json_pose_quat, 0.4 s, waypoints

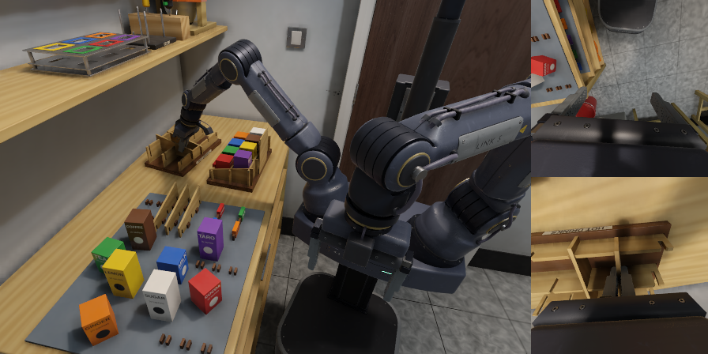R -8 -765 71, 3 -35 -94, 100 9 0, 5. L 445 -33 267, 0 0 -100, 0 100 0, 110. Base. Camera 777 -37 655, -75 -34 -57, -44 89 5
{"right": {"position": [-0.008, -0.765, 0.071], "rotation": [0.129, 0.662, 0.728, -0.120], "gripper": 0.005}, "left": {"position": [0.445, -0.033, 0.267], "rotation": [0.001, 0.000, -1.000, -0.001], "gripper": 0.110}, "base": [0.000, 0.000, 0.000]}

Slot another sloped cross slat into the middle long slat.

{"right": {"position": [-0.008, -0.765, 0.061], "rotation": [0.130, 0.666, 0.724, -0.121], "gripper": 0.000}, "left": {"rotation": [0.000, 0.000, -1.000, 0.000]}}
